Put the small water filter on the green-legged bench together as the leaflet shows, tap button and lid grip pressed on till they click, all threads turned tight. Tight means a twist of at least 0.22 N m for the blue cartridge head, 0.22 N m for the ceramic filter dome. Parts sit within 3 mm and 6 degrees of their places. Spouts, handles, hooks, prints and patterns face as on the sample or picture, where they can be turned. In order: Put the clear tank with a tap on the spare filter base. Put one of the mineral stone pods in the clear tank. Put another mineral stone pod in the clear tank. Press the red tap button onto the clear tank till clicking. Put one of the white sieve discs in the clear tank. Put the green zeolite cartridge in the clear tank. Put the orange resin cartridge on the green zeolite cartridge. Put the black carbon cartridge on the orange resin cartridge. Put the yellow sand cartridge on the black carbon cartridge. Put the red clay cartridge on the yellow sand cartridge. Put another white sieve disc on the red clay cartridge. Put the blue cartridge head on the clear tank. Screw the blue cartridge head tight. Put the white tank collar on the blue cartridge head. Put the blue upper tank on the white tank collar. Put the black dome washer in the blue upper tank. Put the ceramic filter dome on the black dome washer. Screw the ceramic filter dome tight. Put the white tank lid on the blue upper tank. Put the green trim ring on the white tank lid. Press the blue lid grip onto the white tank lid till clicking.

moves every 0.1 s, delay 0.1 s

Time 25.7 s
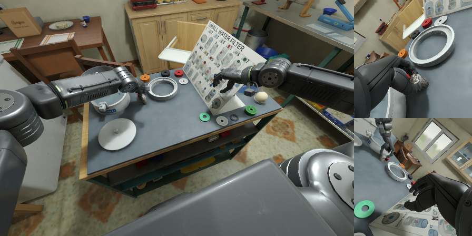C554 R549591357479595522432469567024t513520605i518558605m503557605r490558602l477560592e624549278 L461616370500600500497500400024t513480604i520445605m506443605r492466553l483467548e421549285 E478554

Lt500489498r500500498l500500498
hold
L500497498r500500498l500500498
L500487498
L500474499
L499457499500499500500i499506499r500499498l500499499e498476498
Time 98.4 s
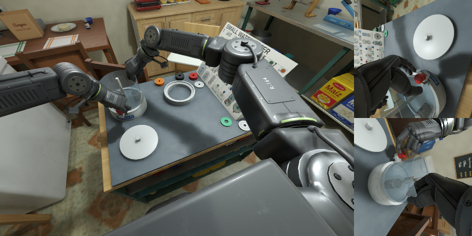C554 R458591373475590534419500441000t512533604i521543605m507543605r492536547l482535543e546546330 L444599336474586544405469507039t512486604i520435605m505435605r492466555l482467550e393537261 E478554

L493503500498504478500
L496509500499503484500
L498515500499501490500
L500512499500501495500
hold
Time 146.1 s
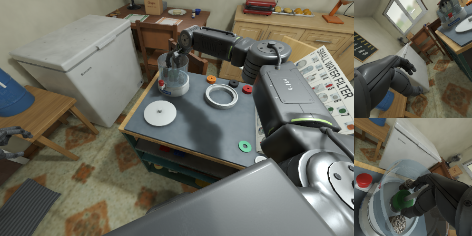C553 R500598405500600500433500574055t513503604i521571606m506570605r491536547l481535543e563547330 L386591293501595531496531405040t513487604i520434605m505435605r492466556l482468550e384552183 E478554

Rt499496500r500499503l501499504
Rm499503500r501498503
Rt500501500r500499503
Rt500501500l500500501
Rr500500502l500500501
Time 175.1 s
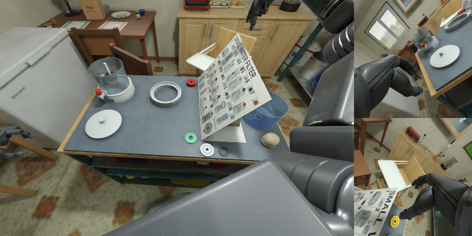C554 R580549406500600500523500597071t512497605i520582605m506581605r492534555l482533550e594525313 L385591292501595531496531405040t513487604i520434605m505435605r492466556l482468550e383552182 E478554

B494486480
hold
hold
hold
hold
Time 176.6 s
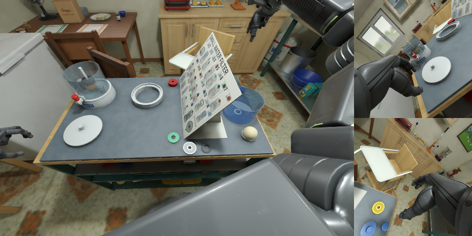C553 R587565405500600500523500597071t512497605i520582605m506581605r492534555l482533550e603534310 L386591293501595531496531405040t513487604i520434605m505435605r492466556l482468550e384552183 E478554

R503580497e507522498
R494580499e499519504
R485574500
R479565502
R479549502
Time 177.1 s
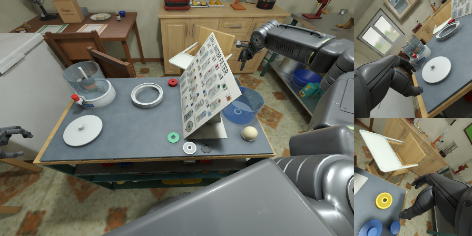C553 R587596405500600500524500597071t512497605i520582605m506581605r492534555l482533550e603541311 L386591293501595531496531405040t513487604i520434605m505435605r492466556l482468550e384552183 E478554

R483534501
R490518500
hold
hold
hold
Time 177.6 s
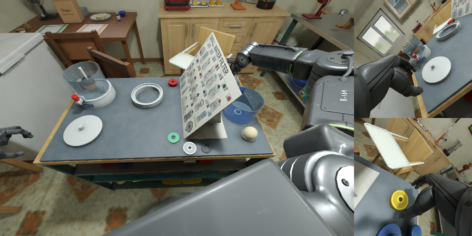C553 R581611406500600500523500597071t512497605i520582605m506581605r492534555l482533550e599546314 L386591293501595531496531405040t513487604i520434605m505435605r492466556l482468550e384552183 E478554

R498507501500501500500t500502500i499497500m500497500
R497515503t500504500i499495500m500495500
R497523502t500504500
R499526501t500504500i500495500m500495500
R499524499t500504500i500495500m500495500e492508506
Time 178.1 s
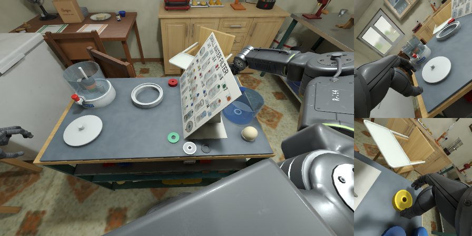C553 R580617407500600500524500597063t513501605i520577605m506577605r492534555l482533550e597547316 L386591293501595531496531405040t513487604i520434605m505435605r492466556l482468550e384552183 E478554

R500520499t500504500i500495500m500495500e493507504
R500512499t500504500i500495500m500495500e495502502
R500505499t500504500i500495500m500495500
Rt500504500i500495500m500495500
Rt500499500i501500500m500495500
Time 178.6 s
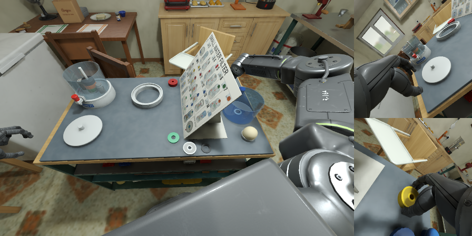C553 R580624407500600500524500597051t513506605i520570605m505569605r492534555l482533550e595550318 L386591293501595531496531405040t513487604i520434605m505435605r492466556l482468550e384552183 E478554

Rt500503500i500498500m500498500
Rt501515499i499493500m500494499r500500498l500500499
Rt502527496i499488498m500490497l500500498
Rt502529495i499487498m499488496r500500497
Rt501529494i499485498m499485496l501500498
Rr500500498l501500498
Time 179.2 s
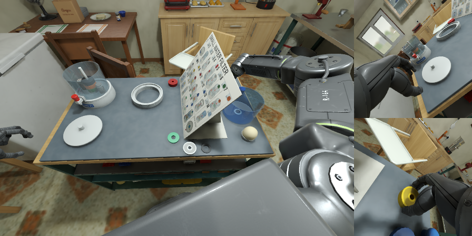C553 R580624407500600500524500597046t513508605i520568605m505567605r492534553l482533548e595550318 L386591293501595531496531405040t513487604i520434605m505435605r492466556l482468550e384552183 E478554

Rr500500498
Rr500500498l500500498
hold
R500497499r499500498l500500498
R500484499501499500500
R500468499r500500498l500501499
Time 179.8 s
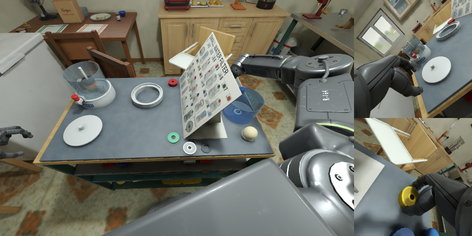C553 R580623407500600500524500597046t512509605i520568605m505567605r492534550l483533545e595550318 L386591293501595531496531405040t513487604i520434605m505435605r492466556l482468550e384552183 E478554

R500447499500497500500
R501431498500495500500
R500421498500493500500e512476489
R500417498500492500500r499501499l500501499e508475491
R500415499500492500500e503474493
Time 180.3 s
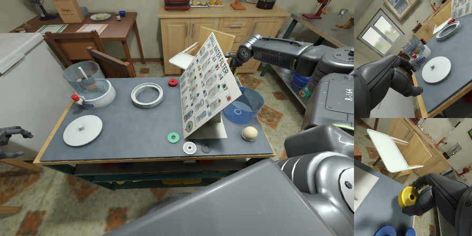C553 R580601407500600501519499598046t512509605i520568605m505567605r492534548l482534544e600543313 L386591293501595531496531405040t513487604i520434605m505435605r492466556l482468550e384552183 E478554

R500414499500493500500
R500413499500493500500
R499414498499493500500m501485496r500501499
R494415497499492500500
R485419495500491500500e476467507
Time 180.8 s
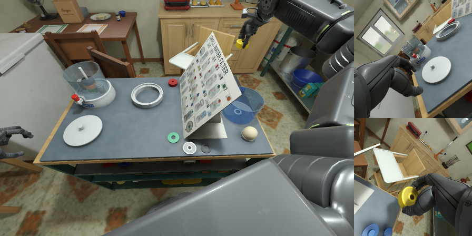C553 R580563407500600501508499600046t512509605i520568605m505567605r491535547l482535543e600532312 L386591293501595531496531405040t513487604i520434605m505435605r492466556l482468550e384552183 E478554

R465431492500491500500e473468507
R446446489500492500500e472468505
R430463487500492500500e472471504
R422476485500492500500e472473503
R419486484500492500500e471478504
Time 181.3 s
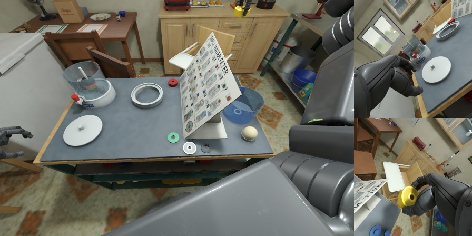C553 R563535404500600500495500600046t512508605i521567605m506567605r491536547l482535543e589518315 L386591293501595531496531405040t513487604i520434605m505435605r492466556l482468550e384552183 E478554

R418493484500493500500e468483507
R418501485500493500500e466489509
R418509485500493500500t503528494r500501500e464493510
R419517485500493501500e463497511
R420523485500492501500e462501511
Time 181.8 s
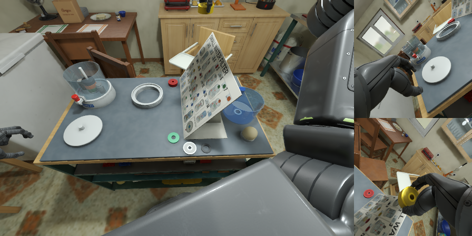C553 R527533398501600500484500599046t512508605i521567605m506567605r491536547l482535543e575511317 L386591293501595531496531405040t513487604i520434605m505435605r492466556l482468550e384552183 E478554

R423528485500492501500e460504511
R425533486500491501500e458508511
R427537486500492501500
R428541487500492501500
R430544487501492501500
